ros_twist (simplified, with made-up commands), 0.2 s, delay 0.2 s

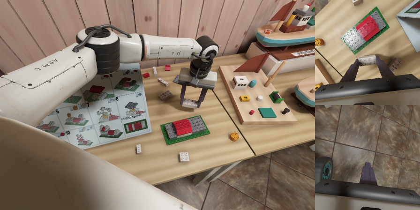R 73 -423 333, 19 -27 -94, -5 -96 26, 0. L 570 74 799, 0 0 -100, -20 98 0, 63. Base. Head 25 52. Camera 138 32 1305, 56 26 -79, 42 -91 0

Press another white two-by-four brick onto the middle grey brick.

right_twist: {linear: {x: 0.000, y: 0.000, z: 0.000}, angular: {x: 0.00, y: 0.00, z: 0.00}}
right_gripper: {position: 0.000}
left_twist: {linear: {x: -0.053, y: -0.027, z: 0.019}, angular: {x: 0.01, y: 0.04, z: -0.69}}
left_gripper: {position: 0.053}
cmd_vel: {linear: {x: 0.000, y: 0.000}, angular: {z: 0.00}}
head: {pan: 0.00, tilt: 0.00}
